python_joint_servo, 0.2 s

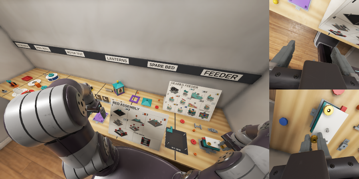R joints 44 28 27 89 0 36 -168, 354 -478 908, 0 -1 -100, 83 56 0, 19. L joints 42 -12 13 129 0 50 -30, 236 348 1072, 1 1 -100, 21 -98 -1, 94. Torso joints 705. Base. Camera 20 24 1586, 69 22 -69, 30 -95 0
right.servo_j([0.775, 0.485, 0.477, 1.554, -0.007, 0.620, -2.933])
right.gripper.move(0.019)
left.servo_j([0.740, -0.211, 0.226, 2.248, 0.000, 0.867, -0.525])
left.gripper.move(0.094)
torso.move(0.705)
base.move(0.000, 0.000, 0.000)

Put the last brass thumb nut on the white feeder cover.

right.servo_j([0.776, 0.489, 0.481, 1.554, -0.006, 0.612, -2.934])
right.gripper.move(0.000)
